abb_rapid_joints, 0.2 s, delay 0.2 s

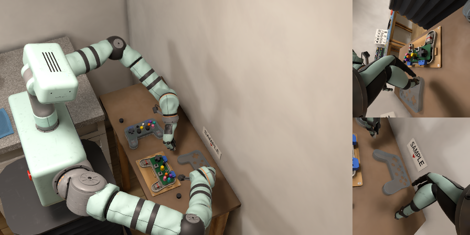R joints 71 64 -93 104 61 -34 52, 491 -188 64, 0 0 -100, 82 57 0, 54, tips 12 -7 104, 12 84 105, 5 37 62. L joints 84 38 -104 85 -49 41 60, 446 15 62, 26 -21 -94, 64 77 1, 0, tips 12 -29 104, 13 -47 106, 5 -37 55. Torso joints 328. Base. Camera 4 -836 1452, 29 55 -78, 90 -43 3
T_ROB_R: MoveAbsJ [71.1,63.5,-92.8,103.8,60.7,-34.1,52.2], vmax, fine, tool0;
T_ROB_R: g_MoveTo 54.3;
T_ROB_R: Set_thumb [12.4,-6.6,104.3];
T_ROB_R: Set_index [12.3,83.9,104.7];
T_ROB_R: Set_middle [5.3,36.5,62.0];
T_ROB_L: MoveAbsJ [84.4,37.8,-103.8,84.6,-49.0,40.6,59.8], vmax, fine, tool0;
T_ROB_L: g_MoveTo 0.4;
T_ROB_L: Set_thumb [12.4,-29.1,104.4];
T_ROB_L: Set_index [13.4,-47.1,105.8];
T_ROB_L: Set_middle [5.4,-37.1,54.5];
Set_torso [327.9];
Set_base [0.0,0.0,0.0];

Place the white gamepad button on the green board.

T_ROB_R: Set_index [12.4,84.2,104.7];
T_ROB_R: Set_middle [5.3,36.5,62.1];
T_ROB_L: MoveAbsJ [86.1,28.5,-103.2,83.7,-52.1,48.2,51.3], vmax, fine, tool0;
T_ROB_L: g_MoveTo 0.0;
T_ROB_L: Set_thumb [13.2,-36.0,102.5];
T_ROB_L: Set_index [14.4,-40.8,103.4];
T_ROB_L: Set_middle [5.3,-37.0,54.3];
Set_base [0.1,0.0,0.0];
